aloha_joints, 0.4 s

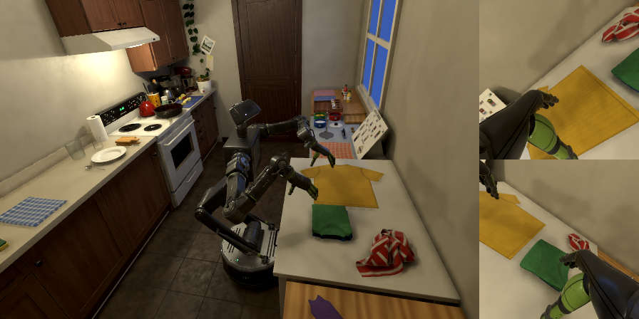R joints 36 77 -2 126 83 -92 39, 386 -335 1009, -1 12 -99, 100 2 -1, 96, tips 15 -12 123, 21 106 124, 4 106 125, -13 107 122, -28 104 102. L joints 97 16 -80 102 62 -97 82, 486 -15 982, 0 0 -100, -100 0 0, 96, tips 15 12 123, 21 -106 124, 4 -106 125, -13 -107 122, -28 -104 102. Torso joints 324. Base. Camera 418 -1351 1795, -27 83 -49, 96 24 -11
[1.685, 0.280, -1.389, 1.782, 1.075, -1.692, 1.426, 1.00, 0.015, 0.012, 0.123, 0.021, -0.106, 0.124, 0.004, -0.106, 0.125, -0.013, -0.107, 0.122, -0.028, -0.104, 0.102, 0.633, 1.345, -0.039, 2.202, 1.450, -1.607, 0.682, 1.00, 0.015, -0.012, 0.123, 0.021, 0.106, 0.124, 0.004, 0.106, 0.125, -0.013, 0.107, 0.122, -0.028, 0.104, 0.102, 0.324, 0.000, 0.000, 0.000]

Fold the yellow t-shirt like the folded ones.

[1.685, 0.280, -1.389, 1.783, 1.075, -1.691, 1.426, 1.00, 0.015, 0.012, 0.123, 0.021, -0.106, 0.124, 0.004, -0.106, 0.125, -0.013, -0.107, 0.122, -0.028, -0.104, 0.102, 0.974, 1.326, -0.430, 2.200, 1.415, -1.579, 0.758, 1.00, 0.015, -0.012, 0.123, 0.021, 0.106, 0.124, 0.004, 0.106, 0.125, -0.013, 0.107, 0.122, -0.028, 0.104, 0.102, 0.324, 0.000, 0.000, 0.000]
